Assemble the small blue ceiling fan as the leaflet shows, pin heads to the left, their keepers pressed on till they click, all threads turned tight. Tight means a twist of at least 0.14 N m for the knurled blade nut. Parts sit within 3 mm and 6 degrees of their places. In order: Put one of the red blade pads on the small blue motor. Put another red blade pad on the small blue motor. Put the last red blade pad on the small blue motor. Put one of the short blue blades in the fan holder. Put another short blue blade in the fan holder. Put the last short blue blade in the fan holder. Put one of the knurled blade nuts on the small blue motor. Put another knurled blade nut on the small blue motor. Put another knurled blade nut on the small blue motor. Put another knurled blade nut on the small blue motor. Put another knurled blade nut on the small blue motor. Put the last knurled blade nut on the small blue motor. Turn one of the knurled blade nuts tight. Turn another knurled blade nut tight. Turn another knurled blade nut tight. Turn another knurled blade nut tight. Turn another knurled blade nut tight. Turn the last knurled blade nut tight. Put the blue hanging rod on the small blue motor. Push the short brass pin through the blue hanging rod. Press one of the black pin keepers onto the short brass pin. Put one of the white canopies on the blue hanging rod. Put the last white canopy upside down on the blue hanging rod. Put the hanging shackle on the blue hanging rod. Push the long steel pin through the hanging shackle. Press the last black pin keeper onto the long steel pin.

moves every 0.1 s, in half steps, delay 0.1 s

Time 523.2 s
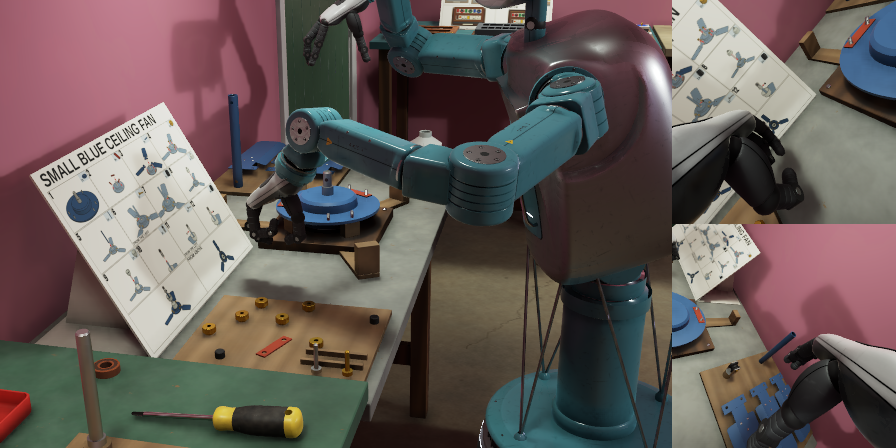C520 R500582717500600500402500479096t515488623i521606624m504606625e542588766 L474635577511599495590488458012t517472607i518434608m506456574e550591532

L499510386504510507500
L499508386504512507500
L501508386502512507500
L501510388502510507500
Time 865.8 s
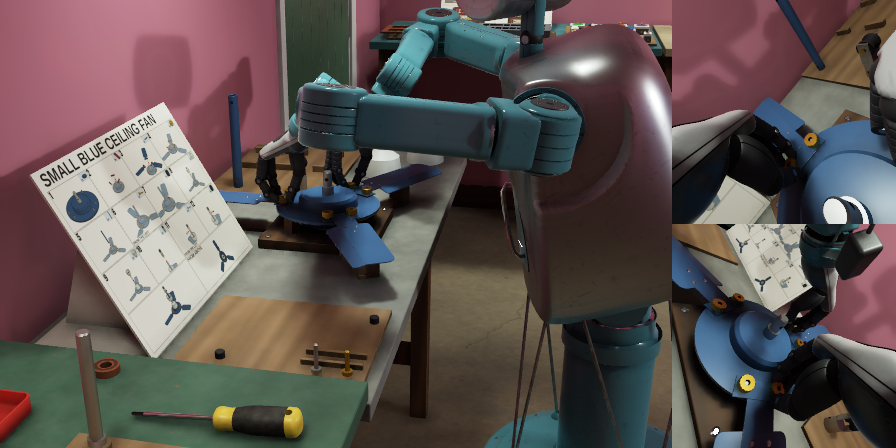C520 R504631660500600500401500489008t510535623i525559624m506558624e548573731 L472631641500600499581500441009t519465624i524440625m505443624e497575552

R496498499500592500500t511516495i498494498e436478423 L501500504500592500500t493487495m501501499
R498498499502588501500t513517494 L503500505502586499500t491487495i498509497
R498500501502586501500t511518494e450476423 L505500505502586499500i499509497m501499500
R498500501502586499500e462452417 L507500506500588500500t495488496m500497501e495550526
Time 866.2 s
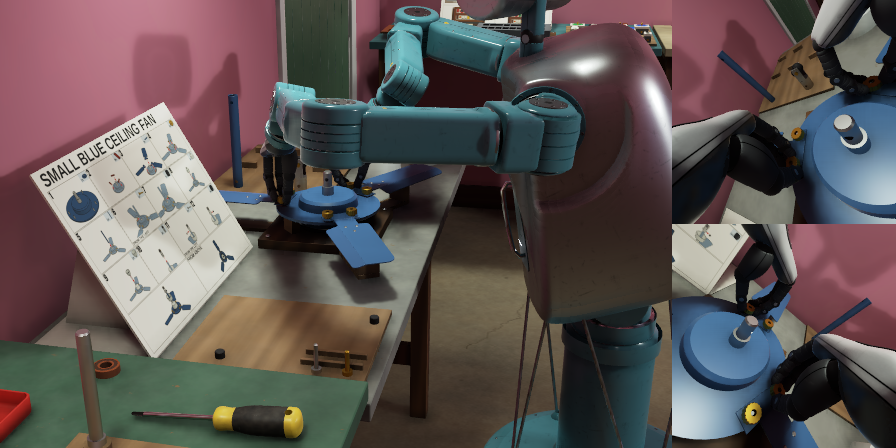C520 R504631659500600499415501552010t512534623i524558624m506560624e536569716 L471631641500600500529500404009t516465623i524437626m506446623e497580549

R499498504502590499500t510519493m500491496e471436414 L509500506498590499500t498486495i498515495m500499501e498562547
R499498504502600499500e475458421 L506500502499596498500t503487496m500502500
R499498502502596501500t512520493e482470429 L508502502499596498500
R498498501502562501500i498493498m499494498 L508502502499562498500
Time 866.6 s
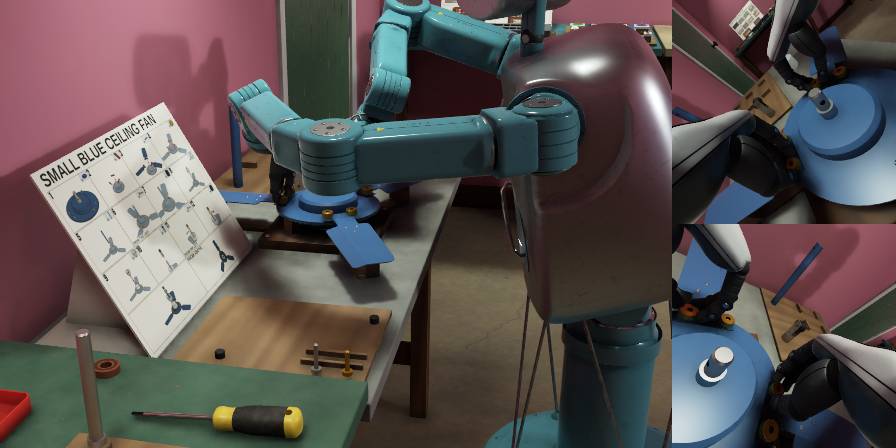C520 R504631660500600499465501594010t511534623i524559624m507559624e531559700 L471631641499600500463500407008t512464623i524438626m506445624e496588562

R499498502 L510500501499524498500i498512497m500499501
R499500502501506498500 Lt501487496i498511497m500497501
Rt509520493i498495498 Lt501488496
Lt500489497i499510497m501496501
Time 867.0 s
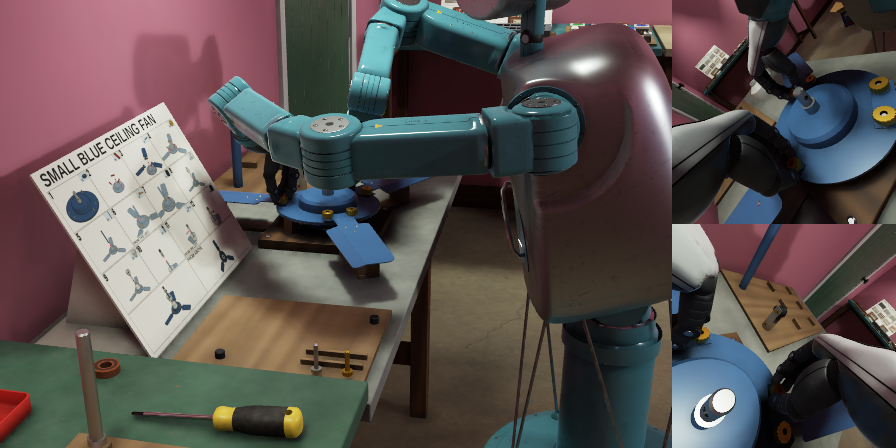C520 R504631660499600500483500598010t514534624i524558624m506560625e531559698 L471631642499600501447500415008t514465624i524438626m506446624e497588565

Rt507513496i499497499m500495498 Lt500493498i499507498m501497501
R501498502501498498500t502504499i500499499m500498499 L508502500499500498500t500498499i500502499m500499500
R501498502501492498500t500499500i501500500m500501500 L509502498499494498500t500500499i500499500m499500500
R501500502501484498500t500499500i500501500m500502500 L509502498497484497500t500501500i500498500m500499500
R502500501501470498500t501499500i500502500m500502500e508488510 L506502500497470497500t500501500i500498500m500498500
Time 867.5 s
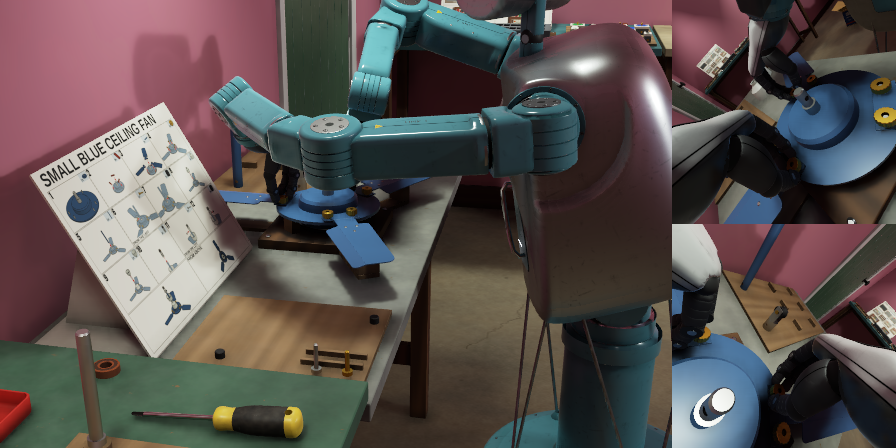C520 R504631660500600500478500598013t513531624i524558624m506561625e531558699 L472631642499600501451501413012t514468624i524437626m505445624e497588563

R502500501500448500500t501499500i500503500m500503500 L504502499499448498500t500501500i500497500m500497500
R502500501500428500500m500501500 L505502497499428498500t500502500i500497500m500497500
R502500501500420500500 L504502499499418498500t501501500m500498500
R500500500500420500500e532486558 L504502499501416498500t501501500m500499500
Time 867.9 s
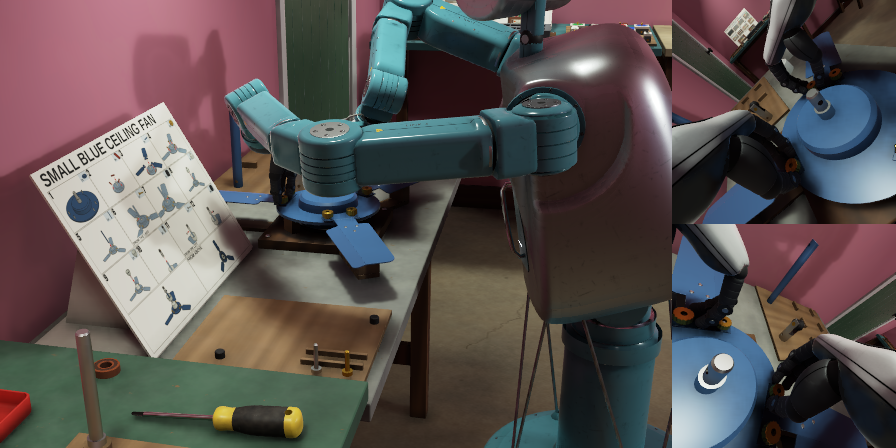C520 R504631660500600500440500580017t514530624i524561624m506563625e535556706 L472631641500600500490500400018t513470624i524434626m505441624e497587552

R500500500500420500500t500500499 L502500499500418500500
R500500500501426498500 L502500501500426500500t500499500e501466488
R500500500500456500500 L499500502502454501500m500501500
R500498500498484499500
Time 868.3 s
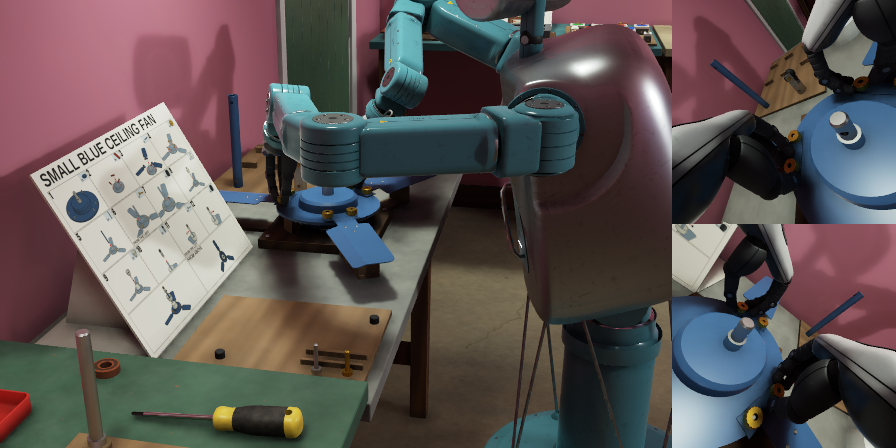C520 R504631660500600501407500537018t514530624i524561624m506563625e542555717 L472631642499600500544500410019t514470624i524434626m505440624e497581548

Ri500501500m500501500
Rt500500501i500502501 Lt500498500
Rt501500501i500501501m501499501 Lt501500500i500505499m501500501
Rt501503501i500497501m501496501 Li500508499m501501501
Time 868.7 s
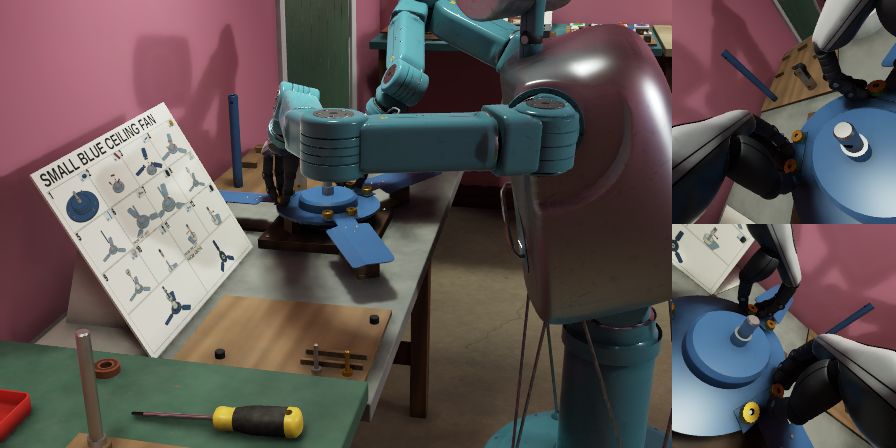C520 R504631660500600500406500534019t514529624i524563625m506564625e542555718 L472631642499600500547500411018t514470624i524434626m505440624e497581548

Rt501505500i500495500 L502500501i500505499m501498501
Rt500505500m500496500 Lt502492498i499503499m500501499
Rt501508498i499497499m499496498 Lt502487496i499504498m500504497
Rt502516494i498494497m499493496 Lt502488497m500505498
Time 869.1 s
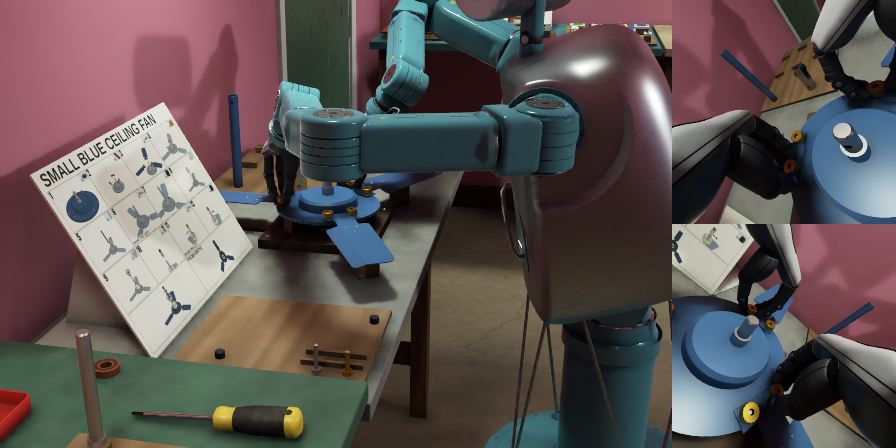C520 R504631660500600500406501534011t515533624i523559625m506559625e542555718 L472631641499600500546500411013t515468623i524440625m506440624e497581548

Rt502517494i498494497m499493496 Lt502487496i499505498m500506498
R499500502500502500500i499493498m500492497 Lt502484495i499506498m499507497
Rt502520493i499491497m500491496 L500500500501502498500t502483495i499507498
R499500502500508500500t502521492i498490497m500490496 L500500500501508498500m500508497
R500500500502516501500t502520493i498491497m500491496 L499500502500516500500i499508498m500508497
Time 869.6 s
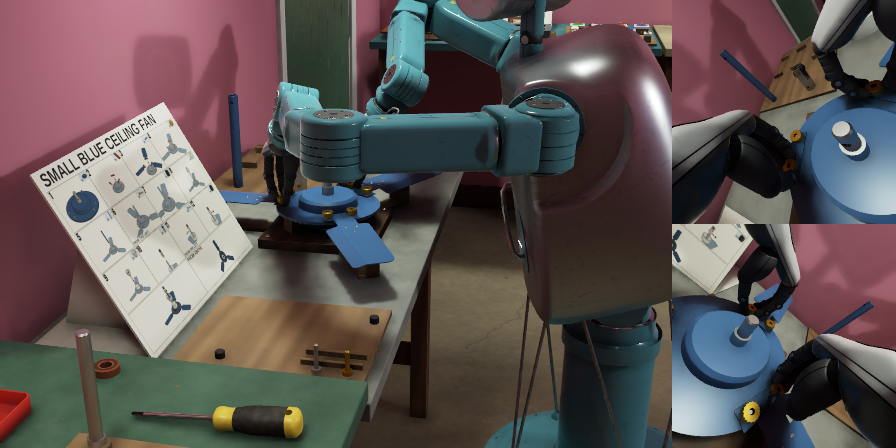C520 R504631660500600500407501537010t515533624i524558625m506559625e542555717 L472631641500600500544500410012t514467624i524440625m506440624e497581548

R498500499502538501500t502519493i498492497 L499500502500538500500t502483494
R498500501500562500500t501513496i499495498m499494498e470498449 L500500500500562500500t502482494i498508497
R499500502500578500500i499496499m499495498 L500500500500578500500t502479492i498509496m500508496
R501500502500588500500t505514496m499494497 L499500502499586502500t501478491i498510496m500509496
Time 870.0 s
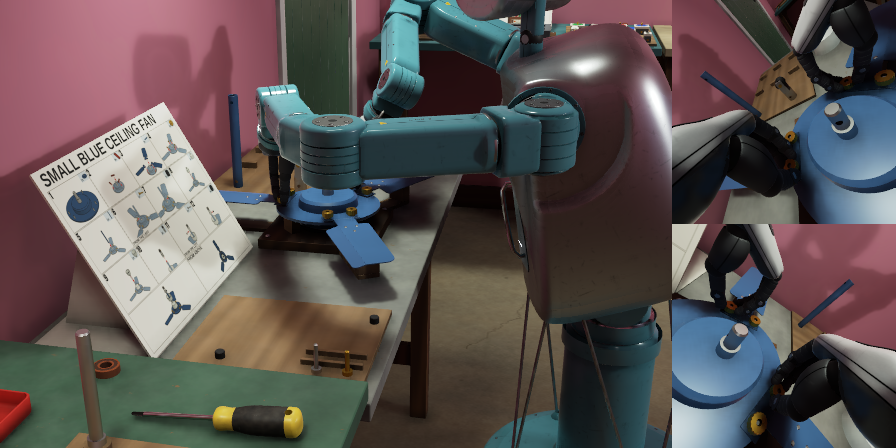C520 R504631660500600500429500570011t510533624i524557625m506560625e536555708 L472631641500600500506500400010t518465623i524440625m506442624e497585551

R501500502500592500500t507515496m500493497e470510440 L501500502500592500500t499479492
R500500500500590500500t508514496i499495498 L503500503500592500500t496479492i498512496
R498498499502562501500t509512497m500496498 L506498502500566500500t493480492m500506497
R498498499500526500500t511512497 Lt490481493m500504498
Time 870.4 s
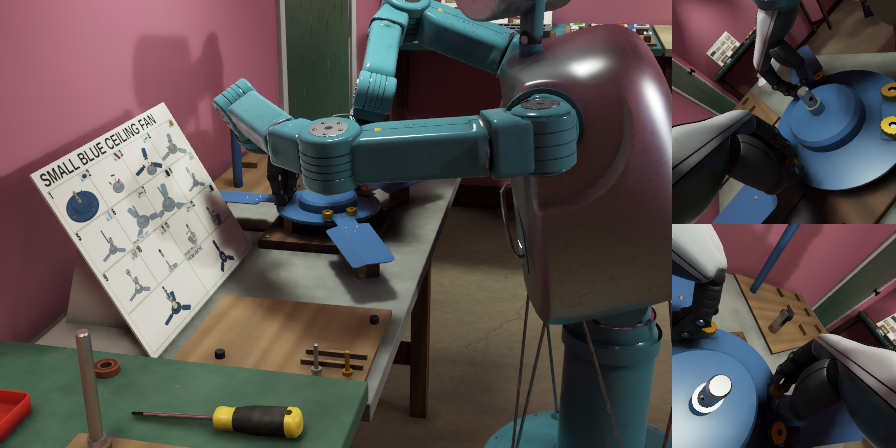C520 R504631660500600500482500598010t511533624i524557625m507559625e531558698 L472632642500600501448501415007t523464623i524439625m505445623e496589564

R500498500500506500500i499497499 Lt489483493i498511496m500503498
Rm499494498 Lt488484493m501502498
Rt506511497 Lt490487495i498509497m500502499
R502500501500498500500t502505499i499498499m500498499 Lt496495499i499504499m500501500
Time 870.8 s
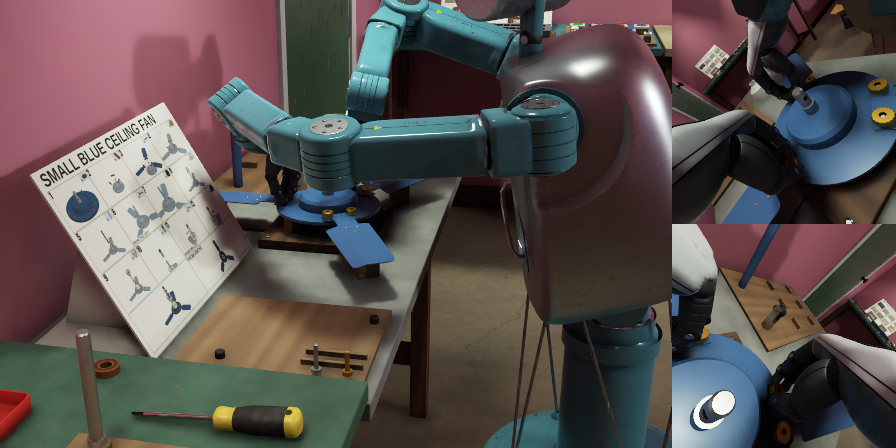C520 R504631660500600500483500599011t513533624i524558625m506560625e531558698 L472632641500600501448501415008t522465623i524439625m505445623e496589565

R502500501500494500500t499500500i500501500m501500500 L506498500500498500500t501500500i501500500m500499500
R501500502500486500500t500499500m501501500 L506500500500486500500t501500500i501499500
R502500501500474500500t500498500i500502500m500502500 L504500499498474499500t500501500i500498500m500497500e499494471
R500500500500448500500t501498500i500502500m500503500 L504500499498448501500t499501500i500497500m500496500
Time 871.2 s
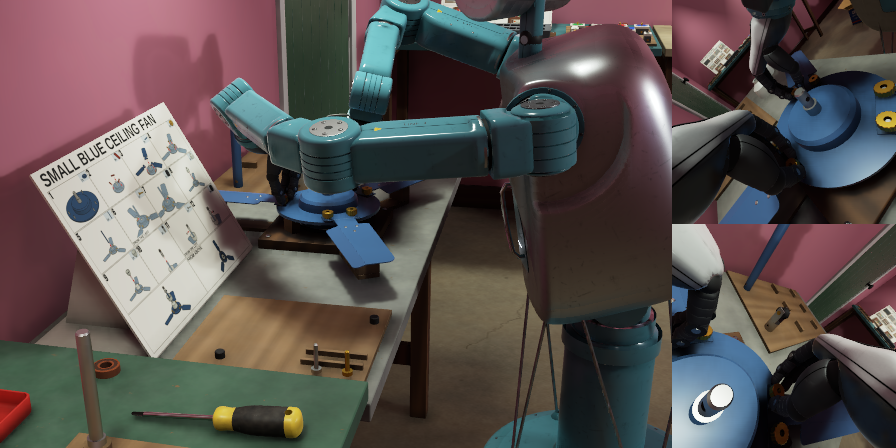C520 R504631660500600500472500596014t512531624i524559625m507561625e532557699 L472631642500600501456501410011t524467624i524438625m505444623e496588562

R500500500500422500500t500498500i500503500m500503500 L504500499498420501500
R500498500500410500500i500502500 L502500499500408500500t500500499i500499500
R500500500500410500500e537488564 L500500500502410501500t500500499i500501500m500499500e502460453
R502500501500412500500t501500500i500502500 L500500500502412501500i500501500
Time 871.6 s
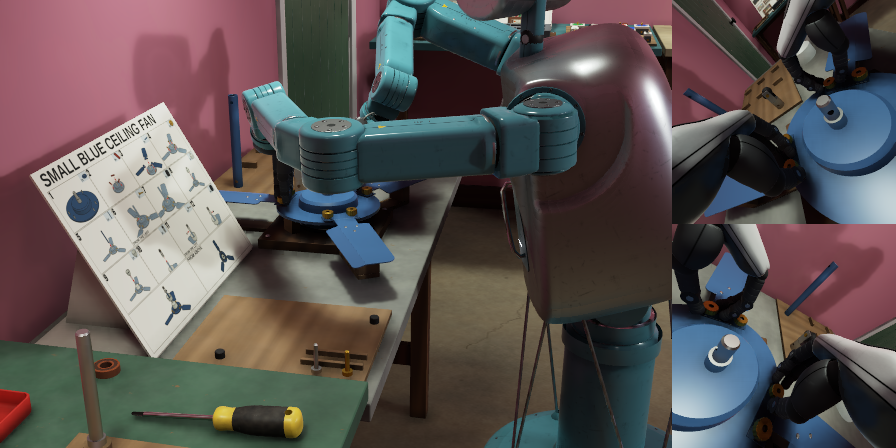C520 R504631660500600501422500562019t512529624i524562625m507564625e537555710 L472632642500600499516499401015t523468623i524436625m505440624e497583550

R502500501498412499500t502500500 L502500499500412500500e502496492
R500500500498410499500 L502500501501410498500m500501500e499524512
R500500500498404499500t502500500e562512579 L500500500500402500500
R499500502500400500500 L498500499500396500500
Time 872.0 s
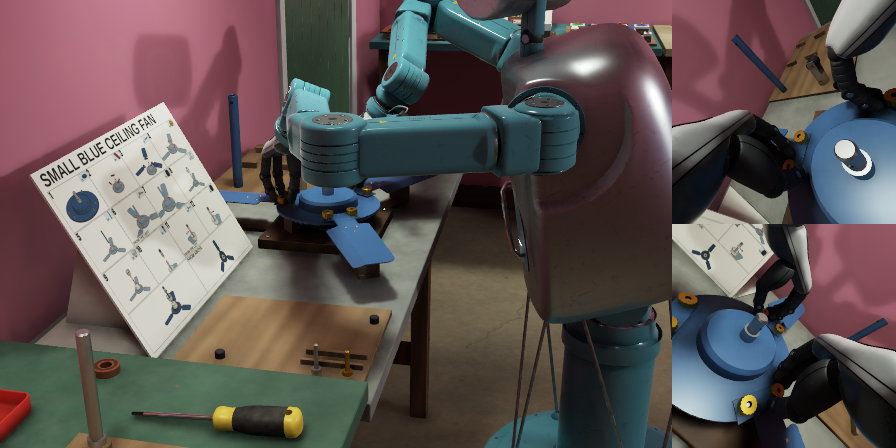C520 R504631660501600501401501490020t514529624i524563625m507564625e548557726 L472631641500600500580499440015t523468623i524437625m505440624e496583552

R499498502499426502500e545508547 L500498500501424502500m500502499
R498498501498466501500 L500498500499466502500
Ri499501500
Lm501502499
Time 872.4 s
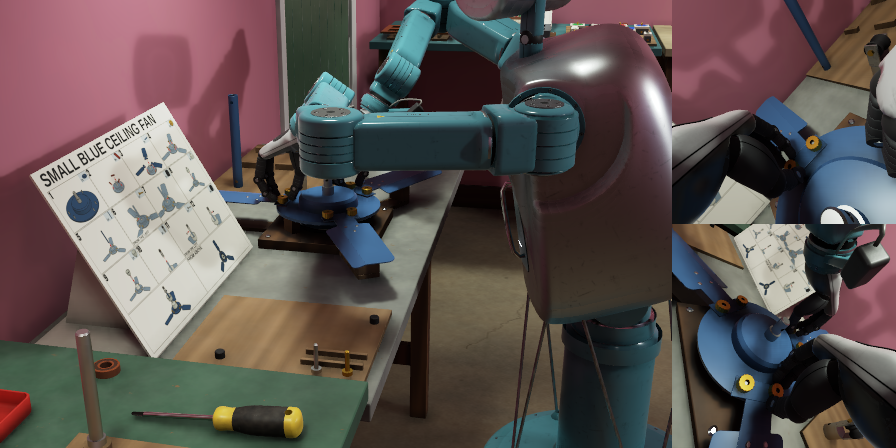C520 R504631660500600500406500466020t515529624i524564625m507564625e554558732 L472631641500600500593500462015t523468623i524437625m505441624e496583558

Rt500501500m500498500 L502502501500500500500t492503501m502497501
Rt500505500i500497500m500495500 Lt492499501i500504500m501497502
Rm500495500
R500502500t501500500i500496501 Lt498496501i500504500m500499501
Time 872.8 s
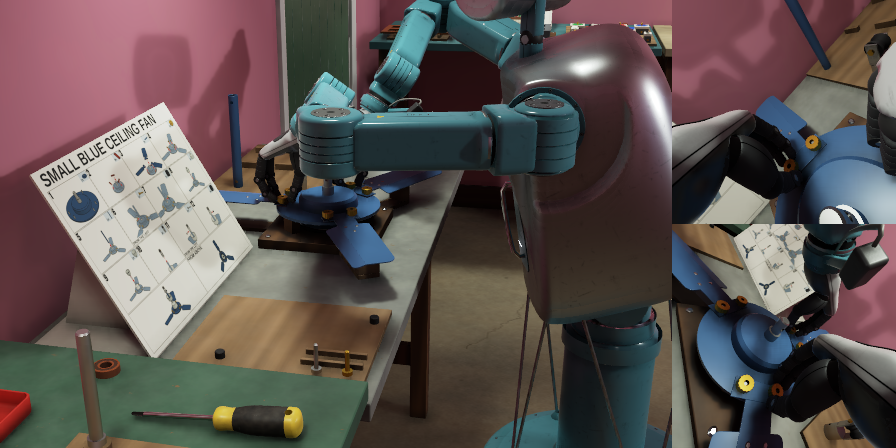C520 R504631660500600500406500466015t515531625i524562625m507560626e554558732 L472631642500600500593501462016t516469624i524439625m506438625e496583558

R500502500t500499500i500496501 Lt500499500i499501500m500501500
Rt501509498i500499499m499496498 Lt501491497i499504498m500505498
Rt502519494i499495497m499493496 Lt501489496i499505498
Rt502520493i499495497m499492496
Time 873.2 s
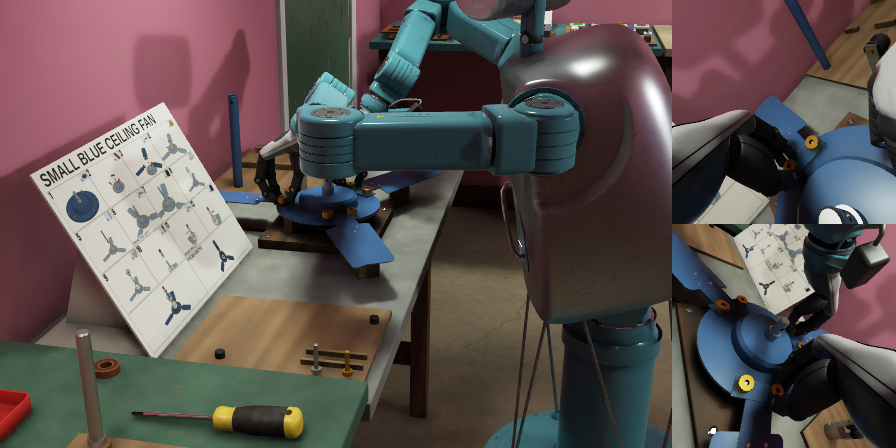C520 R504631660500600500406500466012t515533624i524560625m506558625e554558732 L473631642500600500592500462012t516467624i524441625m506439625e496583558

Rt501515495i499495498m500494498 Lt500488496i499506498m500506498
Rt502517494i499494498m500493497 Lt501484495i498508498m500507497
R498498499500502500500t502520493i499492497m500491496 L498498499500502500500t501484494i498508497m499508496
R498498499500508500500t502521492m499490495 L498498499500506500500t501483494i498509497m499509496
R498498499500514500500t502520493m499491496 L498500499500512500500t501482494
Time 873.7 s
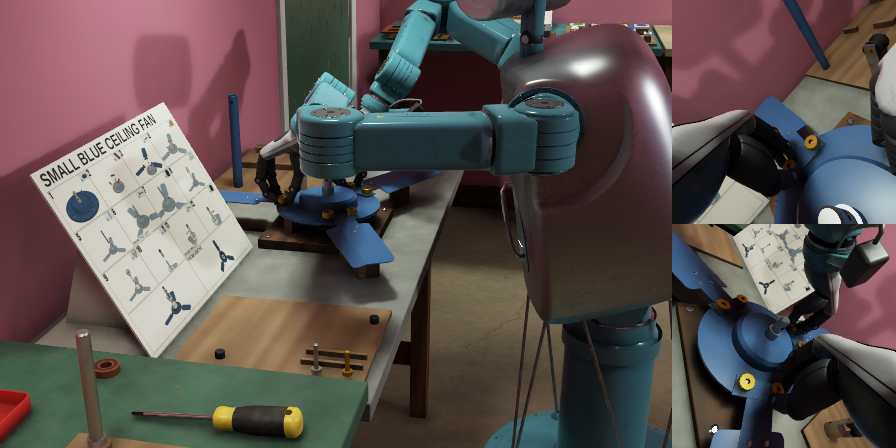C520 R504631660500600500405500468010t515534624i524560624m506558625e554558732 L473631642500600500592500460011t516466624i524441625m506440624e496583558

R498498499500532500500t502519493i498493498 L499498498500532500500t500480493i498510497m500509497
R498498499500558500500t503520493e466492464 L499498498500558500500t501477491i498511496m500510496
R498500499500578500500t503517494i498494498m500492497 L499500498500578500500t500478491
R498500499500588500500t505519493i498493497m500491496e444482429 L498500499500590500500t498480492i498510496m500509496
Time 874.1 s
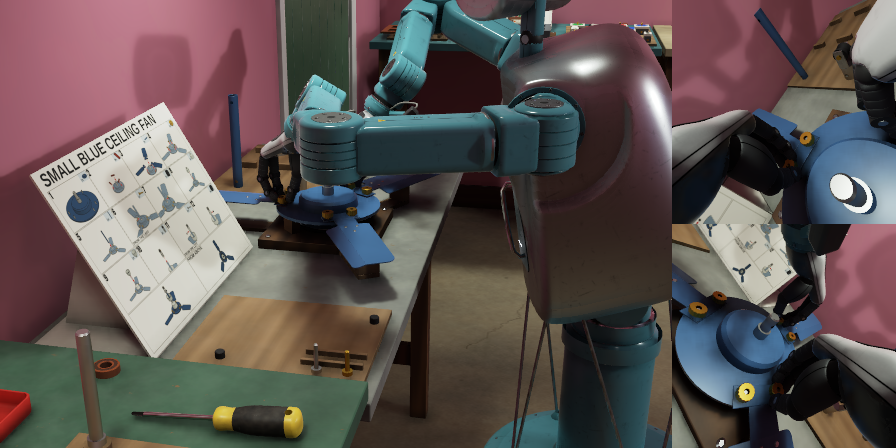C520 R504631660500600500400500506010t511534624i524559625m506559625e547557725 L473631641500600500571500429009t520465624i524442625m506441625e497584551

R498500499500592500500t507518494i499494498 L498500499500594500500t495482493
R499498498502592501500t508517494m499492496 L499498502502592499500t493485495i498509497m500505498
R499498498502568501500t511516495m499493497 L503498503502568499500t492488496i499509497m500502499
R499498498502534501500t513516495 L505498503502534501500t491487495i499510497
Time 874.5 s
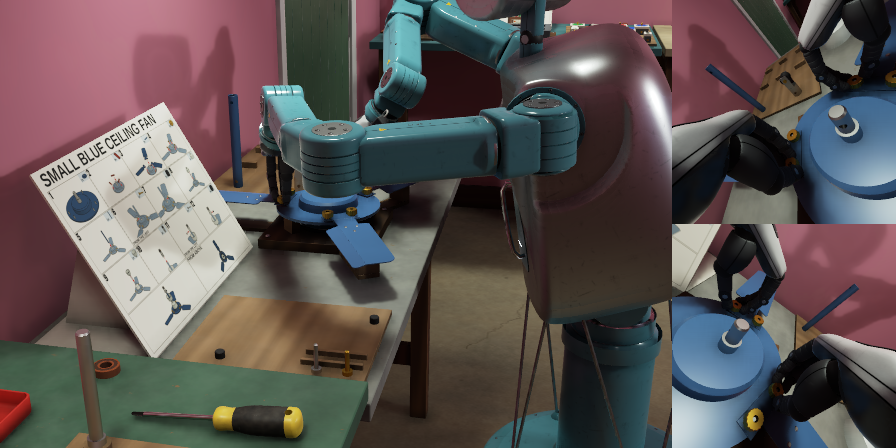C520 R504631660500600500421500561009t508535623i524559624m506557624e538556711 L472631641500600500518500402009t522466624i524439626m505445624e497587549

Ri498495498m500494497 L505498503t490485495i499510497
Rt513515495 Lt489486495i499509497m501499500
Rt512514496m500495498 Lt492488496
R497498497500498500500t504507498i500497499m500497499 L505498503500500500500t495494498i499504499
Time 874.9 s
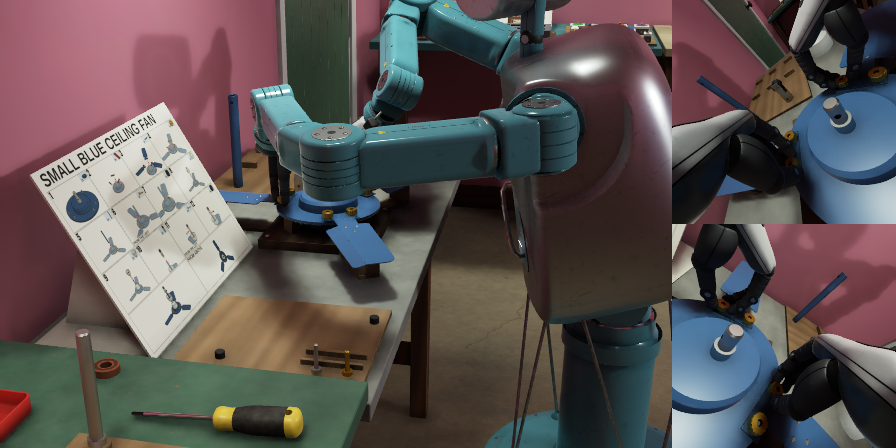C520 R504631660500600501424500565010t512534624i523560624m506558625e537556710 L472631641500600500514500401009t522466624i525439626m505444624e497587549

R497498497500494500500t498500500i501500500m500499500 L505498503500498500500t500501500i499500500m500501500
R498500499498486499500t498500500i500501500m500500499 L505498503500490500500i500499500m500499500
R498500499498478499500t499499499i500502500m500501499 L506500502500478500500t499501500i500498500m500499500
R501500498500458500500t500499499i500502500m500502499e521494530 L502500499498458499500t499501500i500497500m500499499
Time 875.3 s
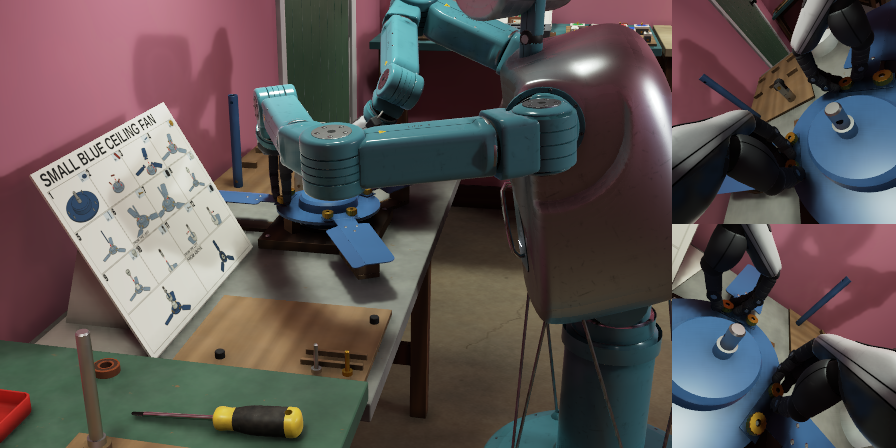C520 R504631660500600500418500557014t509532624i524561625m506559624e538556712 L472631642500600501523501403013t522468624i524438626m505442625e497587549

R500500500500436500500i500502500m500502500 L501502498498436499500t500502500i500497500m500499499
R502500501500422500500t500499500i500501500m500502500e545504564 L502500501498422501500
R500500500500420500500i500499500 L500502500499418502500t500500499
R500500500498418499500e553510564 L500500500499416502500e497484536
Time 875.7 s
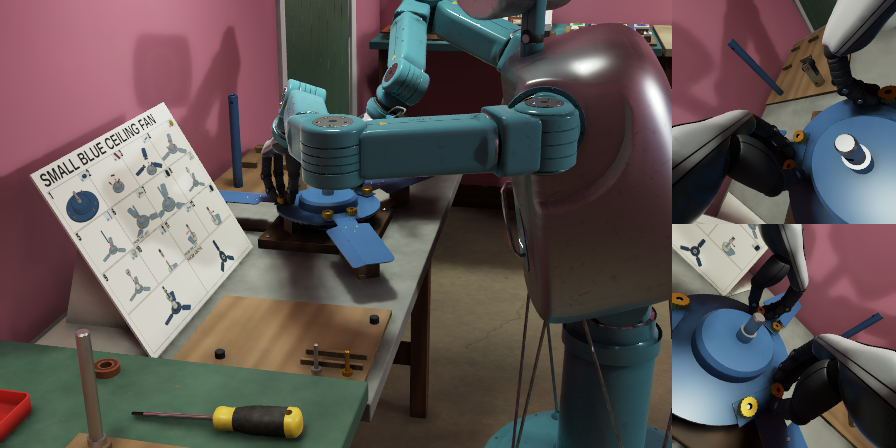C520 R504631660500600501400500508017t509530623i524563625m506561624e546557724 L472631642501600500568499427017t522469624i524435626m505439624e497583551

R501500502498418499500t501500500m500502500 L500500500500416500500m499501499
R499498502498440501500t503500501i500501501m500502501 L500500500499438502500
R498500499499472502500t504500501i500502501m500502501 L498500499499472502500m500502499
hold
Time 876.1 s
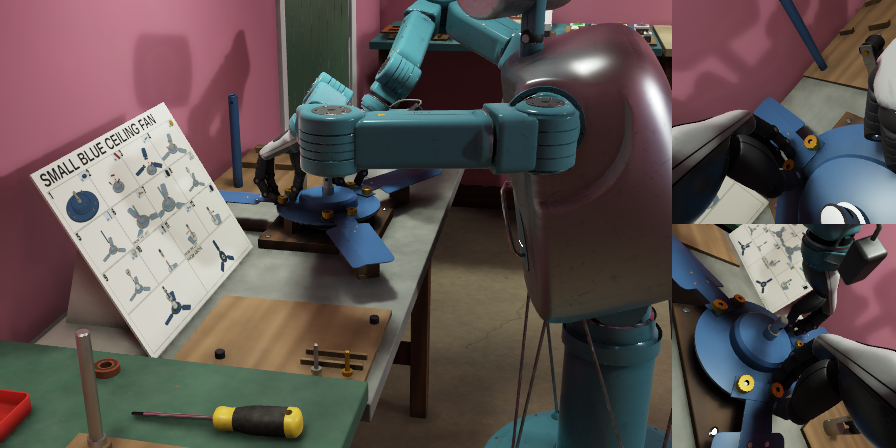C520 R504631660499600500406499466019t512530624i524563625m506563625e554558732 L472631642500600500592500462016t522469623i524435626m504440624e496582558

Rt502500500
Rt502500500 Lt500500501
hold
Rt502504500i500496500m500497500
Rt501505500i500495500m500495500
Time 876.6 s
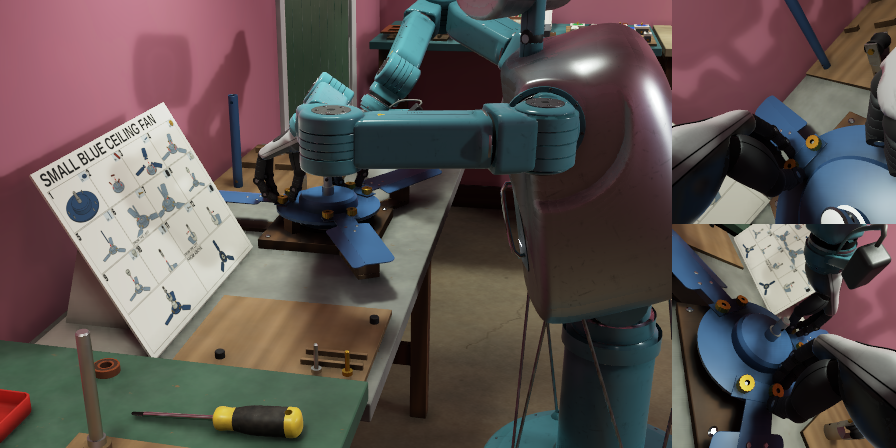C520 R504631660499600500406500466018t514530624i524563626m506563625e554558732 L472631641500600500592500462016t522469624i524435626m505440623e496582558

Rt501500500m500495500
R499500502t501507498i499498499m500499499
Rt502515495i499494497m500496497
Rt502521493i498492496m500494496
hold
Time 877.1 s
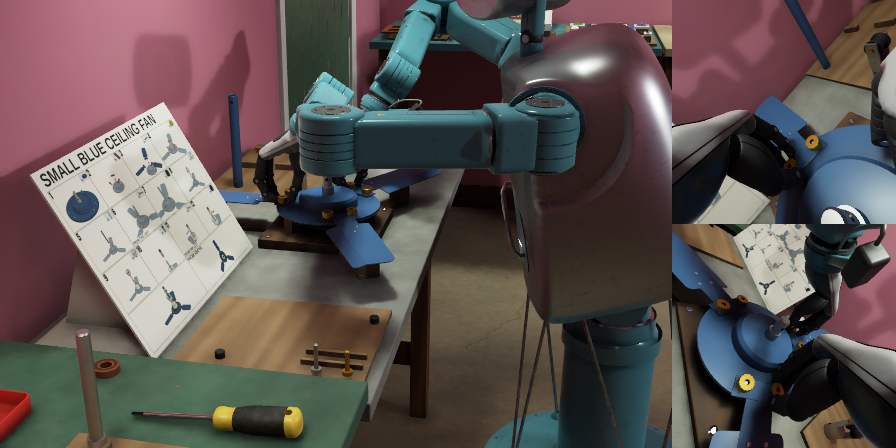C520 R504631660500600500406500466011t515533624i523559625m506559624e554558732 L472631642500600500592500462016t522469624i524435626m505440623e496582558

R498498499500502500500t503524491i498489496m499492496 Lm500502500
R498498499500504500500t503525490i498488496m499491496 L502500501500502500500
R498498499500508500500t504526490i498487496m499490496 L502500501500508500500
R498498499500520500500t504525490 L500500500500520500500
R498498499500544500500t504523491i498488496m500491497e476488475 L500500500500542500500
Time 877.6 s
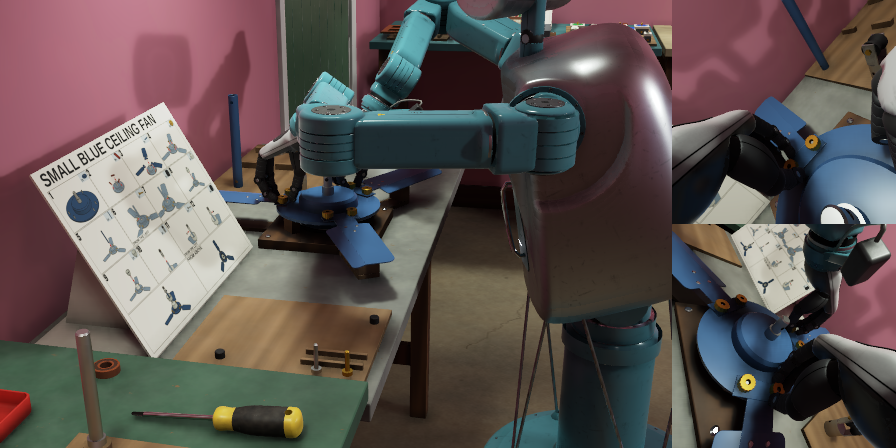C520 R504631660500600500404500471010t514534624i524559625m506558624e553558731 L472631642500600500591500458016t522469624i524435626m505440624e496582557

R498498501500566500500t504521492i498490496m500492497 L500500500500566500500e503500459
R498500501500582500500t505519493i498491496m500493496 L501500498501582498500
R498500501500592500500t507516494i498493497m500493496 L500500500501590498500
R498498499502594501500t508514496i498494498m500495498e442492421 L500502500502592501500
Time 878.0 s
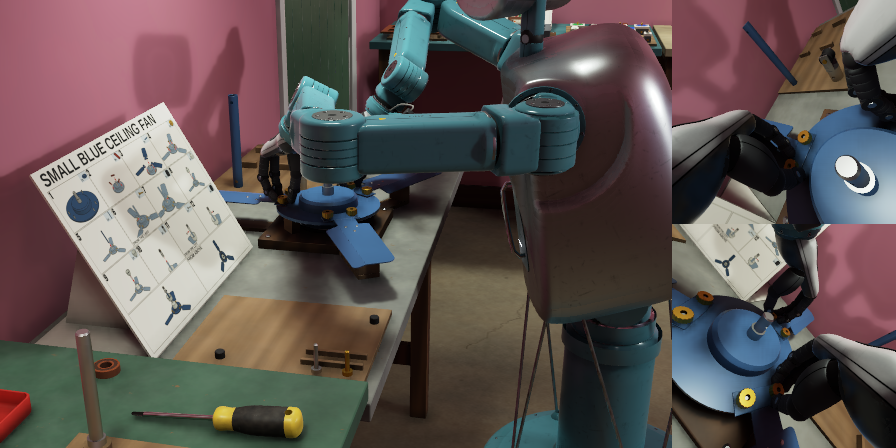C520 R504631660501600499402501520009t510534623i524558625m506558624e543556720 L472631641500600499559499419016t522469624i524435626m505441624e497583549

R499498498502586501500m500497499 L500500500502586501500
R499498498502554501500t512514496i498493498 L502498501502554501500m500500499
hold
L500500500500504500500
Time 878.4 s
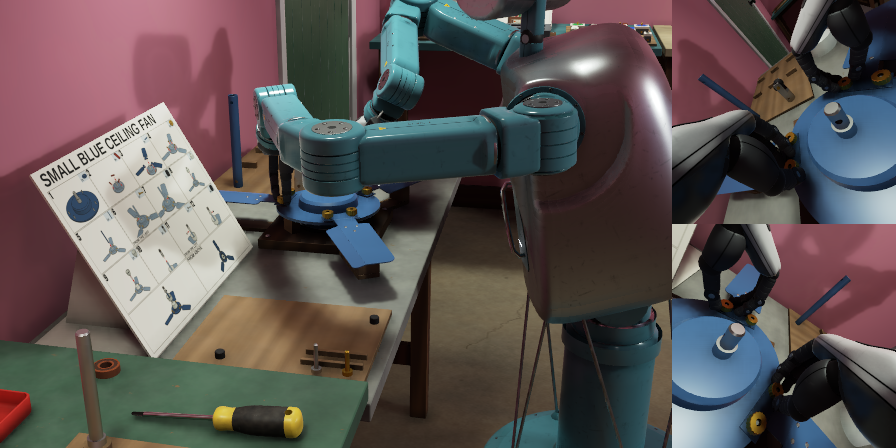C520 R504631660500600500423500564009t509534623i524559625m506558624e537556710 L472631642500600501514501401016t522469624i524435626m505441623e497586550

Rt513513496
Lm500500501
Lm500499501
hold
L499502498
Rt508516495
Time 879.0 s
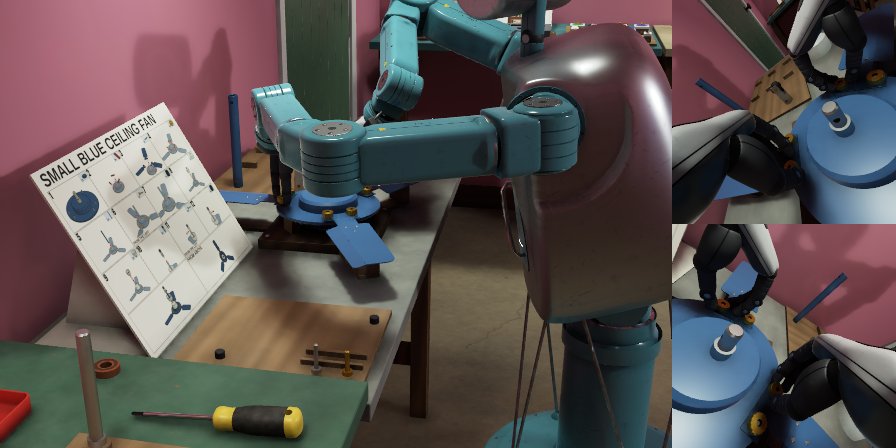C520 R504631660500600501424500565010t513533624i524559625m506558624e537556710 L472631642500600500513500401016t522469624i524435626m505440624e497586550

L499502498
hold
hold
hold
R496500499500498500500t505508498i499496498m500498499 L500500500500496500500
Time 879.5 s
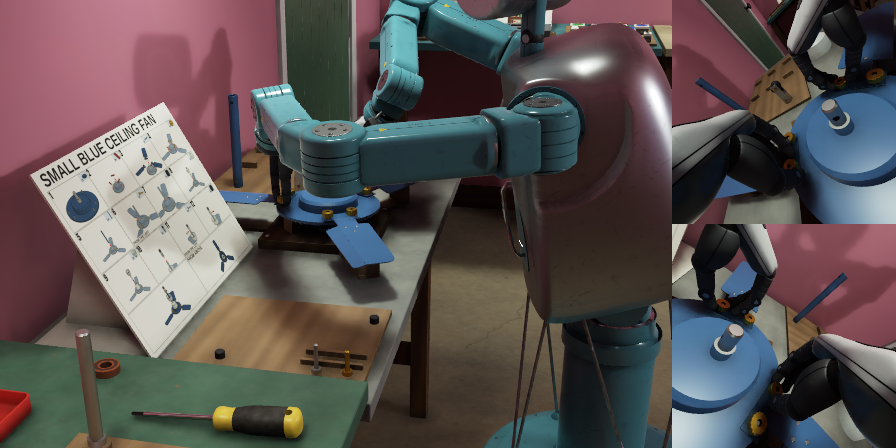C520 R504631660500600501424500564010t513533624i524559625m506558624e537556710 L472631641500600500513500401016t522469624i524435626m505440624e497586550

R496500499500494500500t499500500i500499500m500499500 L498500499500492500500
R498500499498484499500t500499500i500501500m500501500 L498500499500484500500
R499500498498470499500t501499500i500502500m500502500e515494521 L500500500500472500500
R499500498500446500500t502499500i500503500m500503500 L500500500498446499500
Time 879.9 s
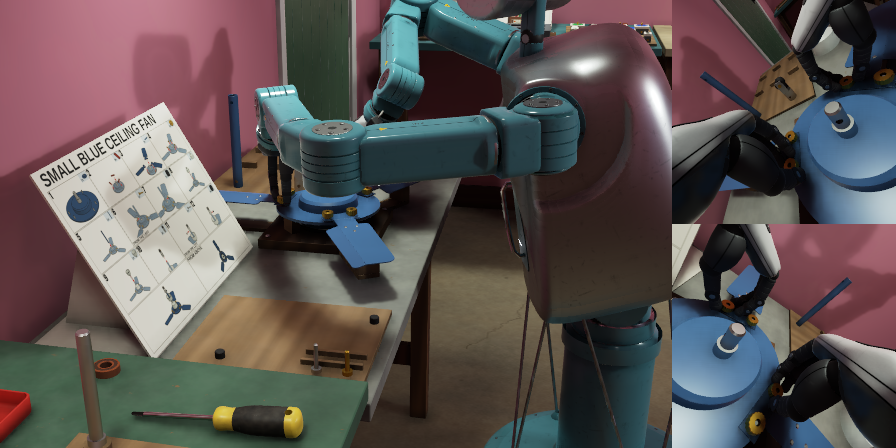C520 R504631660500600500416500555014t512531624i524561625m506559624e538556713 L472631641500600500526500403016t522469624i524435626m505440624e497585549

R500500500500424500500t501499500m500503500 L500500500498424499500
R501500502498408499500t501499500e558510578 L502502501499410502500
R499502502498400499500i500501500 L502502501500400500500
R500500500500400500500t500500499e561512566 L500502500500400500500i500499500
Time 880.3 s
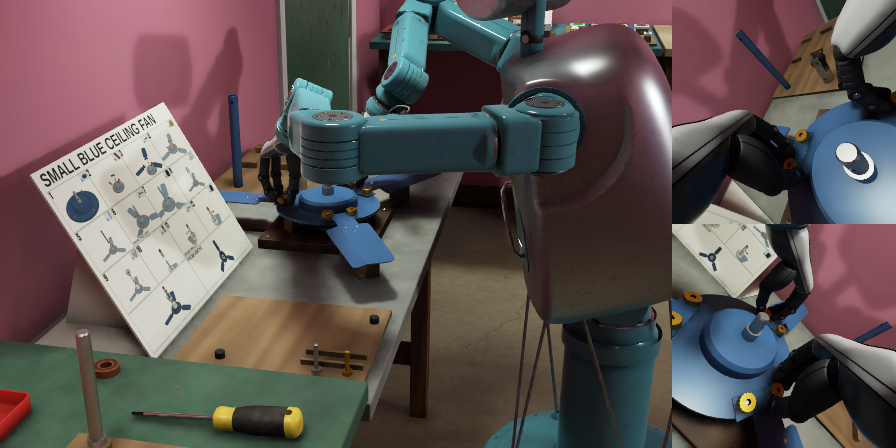C520 R504631660501600500400501494018t513529624i524563625m506562624e549557727 L472631641500600500578500437016t522469624i524435626m505440624e496582552

R500500500500406500500i500501500e550498544 L499500502500406500500
R500500500498412499500t501500500e538484522 L500500500500412500500e501492542
R500500500498424499500m500501501 L500500500500422500500
R498500501498434499500e510510511 L499504502498432499500e504504540
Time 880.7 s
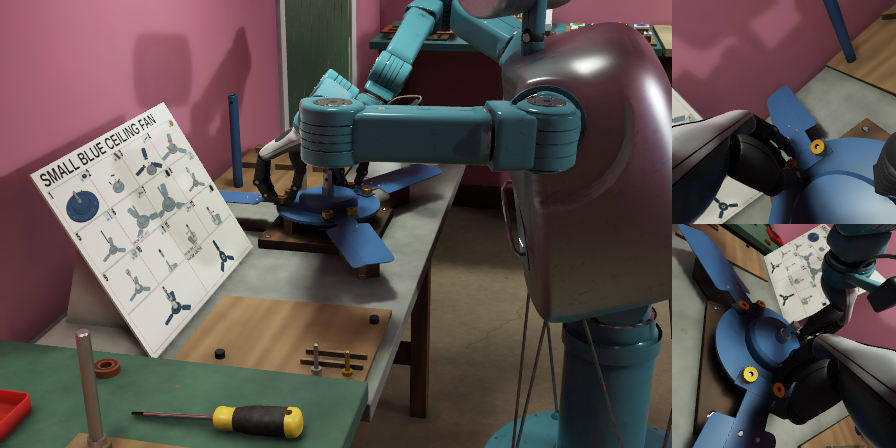C520 R504631660501600501427501431019t514530624i524564625m506563625e557556733 L472631641500600501600500502017t522469624i524435626m505440624e497581566

R498498501498438499500e501544519 L501500502498436499500
R498500499499432502500m500501500e492580523 L502500501498432499500t500499499
R500502500499426502500e483596516 L501502502498426499500e518484571
R502502501498428499500e477588502 L500502500498430499500t499500500m500499500e522466566
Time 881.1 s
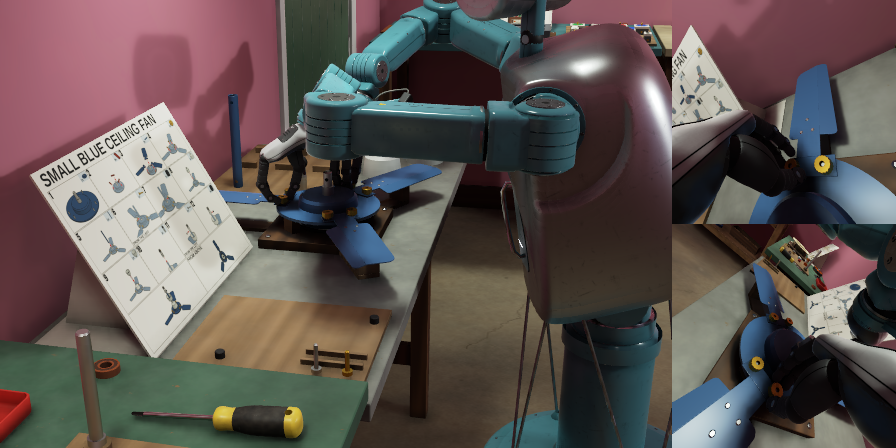C520 R504631660500600500469500405018t514530624i524564625m506561624e556570737 L472632641500600500586500551016t522469624i524435626m505440624e499580580

R502500499498454499500 L500498500498458499500
Rm500504501 L500498500500486500500t499501500
Rm500504502 Lt499500500
hold
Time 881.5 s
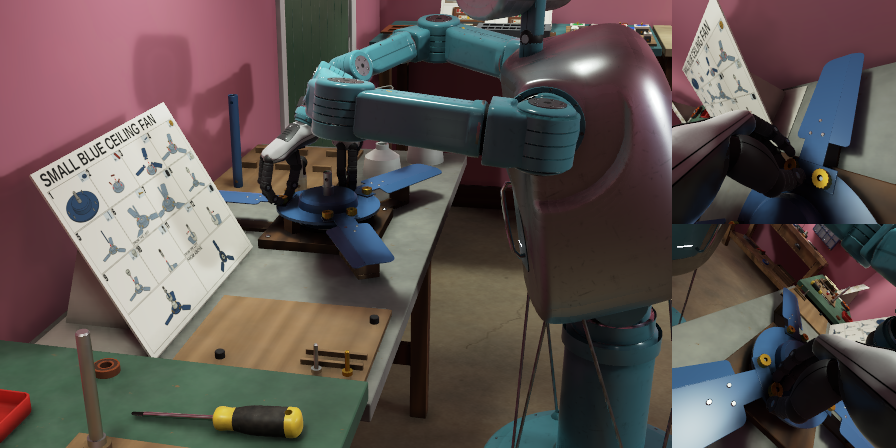C520 R504631660500600499482499402018t514530624i524564625m506562625e554576737 L472631641500600500579500561018t520469624i524435626m505439624e501577585

Rm501505502 Lt498500500i500501500m501498500
Lt496501500m501497501
hold
Lt497501500m501498501
Rm500505501
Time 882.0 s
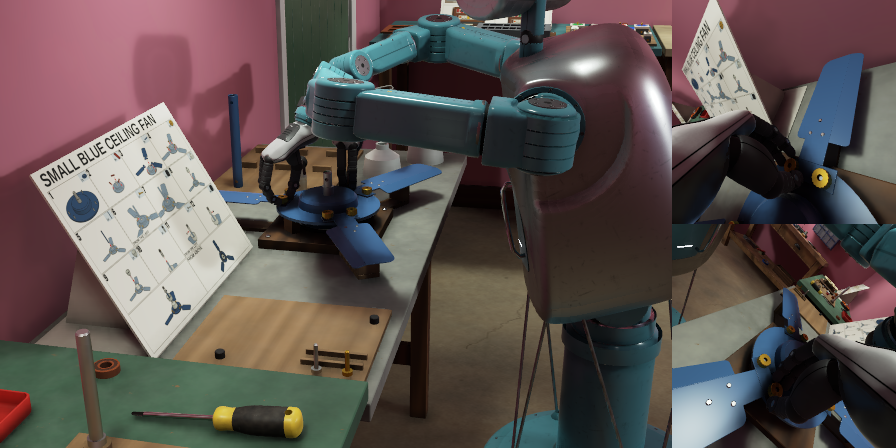C520 R504631660500600499482499402019t514530624i524564625m506563625e554576737 L472631641500600500579500561020t516470624i524435626m506436625e501577585

hold
Rm500506501
Rt501500500i500499500m500505502
Rt501504500i500495500m500498501 Le501492502
Rm500497501
Rt500504500i500496500m500496500
Rt501506499i499498499m500498499
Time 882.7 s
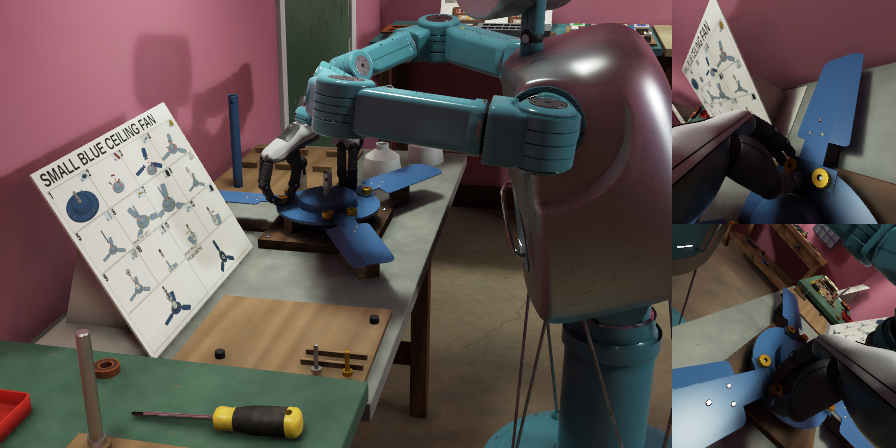C520 R504631660500600499482499402014t515531625i524560626m506560626e554576736 L472631641500600500579500561020t516470624i524435626m506436625e501576585

R500502500t502516494i498493497m500494496
Rt503524491i498489496m499490495
Rt502521492i498490497m499491496 Le501488502
R500500500502502501500t502523491i498489496m499490496 L500500500500502500500
R500500500502506501500 L499500502500506500500
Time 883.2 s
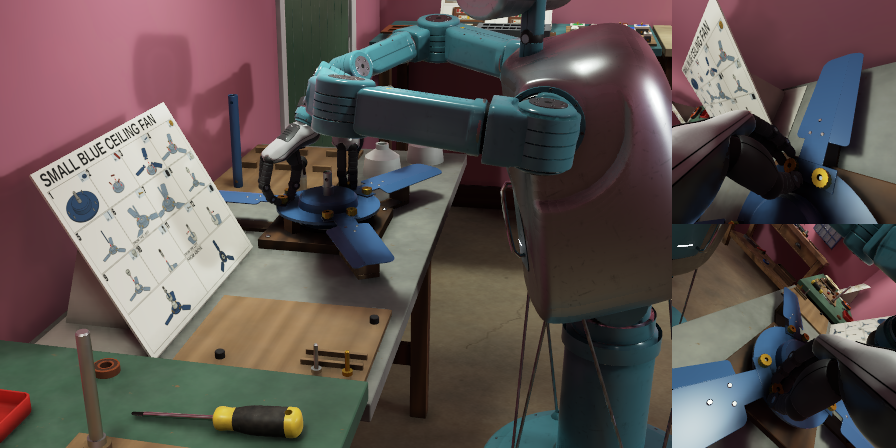C520 R504631660500600500482500402010t516533624i524559625m506559624e554576736 L472631641500600500579500561020t516470624i524435626m506436625e501575585

R498500499500512500500t502522492m500491496 L500500500500512500500
R498502499500530500500 L500500500500530500500e493488473
R498502499500554500500t502520493i498490497m500493497 L498500499500554500500
R500502500500570500500t502518494i498491497 L498500499500570500500
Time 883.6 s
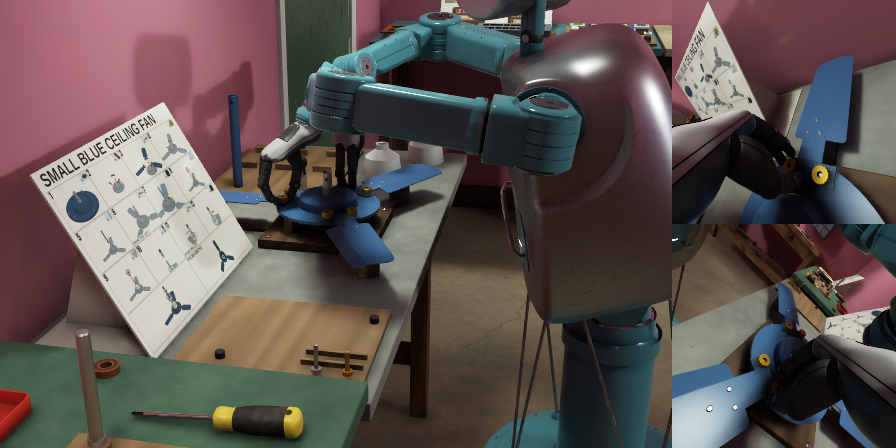C520 R504631660500600500466500406009t514534624i524558625m506558624e556573738 L472631642500600500588500547020t516470624i524435626m506436625e500573580

R500502500500576500500t503517494i498492497m500494497 L500500500500576500500
R498502499500578500500t506515495i498493497m500494497e501490498 L500500500500576500500
R498502501500582500500t508514496i498495498 L500500500501580498500
R495502503500586500500t511513496m500492497 L498500499501584498500
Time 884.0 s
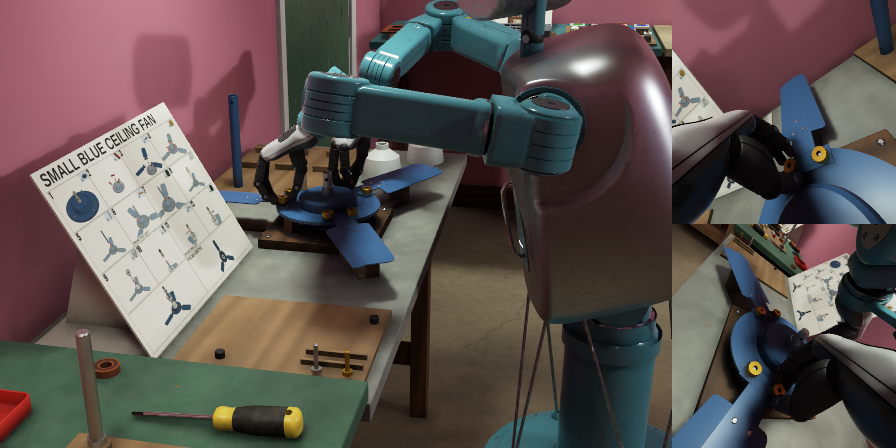C520 R505631660500600500422500438009t508535623i524557624m506561625e557570738 L472631641500600499600500493020t516470624i524435626m506436625e497572565

R498500501500590500500t512514496i498494498 L498500499502588501500
R501500498500594500500i498491497m500496499e443492452 L500500500502590501500e501508434
R501500496500594500500 L501500498501592498500
R502498494500592500500t508513497m500497499e433486426 L499500498501590498500
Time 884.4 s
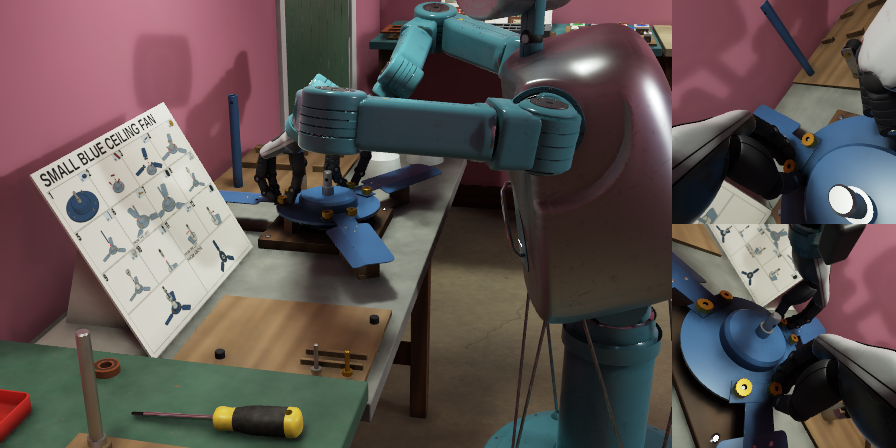C520 R504631661500600500400500500006t508537622i524559625m506555623e547569729 L472631642499600499574500433020t516471624i524436626m506436625e497574551

R500500494500588500500t508511497i498491497 L498500499502586499500
R499500496502586501500i498492498e443496425 L498500499502584499500
R501500496502566501500t511509498i499494498m500498499e460492440 L498500499502566501500
R500498494500532500500t511506499i499495499m500499500 L500500500502532501500
